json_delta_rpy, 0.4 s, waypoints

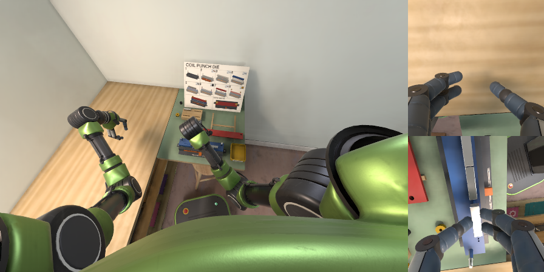R 455 -45 108, -5 3 -100, -93 36 6, 8, tips 0 -12 145, 12 13 147, -12 14 146. L 591 357 126, 0 0 -100, 87 -50 0, 40, tips 0 29 145, 12 -28 147, -12 -29 146. Base. Head -12 60. Camera 99 -13 790, 49 -11 -87, -21 -98 0

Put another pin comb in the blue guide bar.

{"right": {"position": {"x": -0.2, "y": 0.0, "z": -7.6}, "rotation": {"roll": 0.0, "pitch": 0.1, "yaw": -0.2}, "grip": 0.00, "thumb": {"thumb_x": 0.0, "thumb_y": 9.6, "thumb_z": -3.9}, "index": {"index_x": 0.0, "index_y": -7.9, "index_z": -2.8}, "middle": {"middle_x": 0.0, "middle_y": -6.3, "middle_z": -2.3}}, "left": {"position": {"x": -0.2, "y": 0.0, "z": 0.1}, "index": {"index_x": 0.0, "index_y": -0.1, "index_z": -0.1}, "middle": {"middle_x": 0.0, "middle_y": 0.2, "middle_z": -0.1}}, "base": {"forward": 0.0, "left": 0.1, "turn_left": 0.0}}
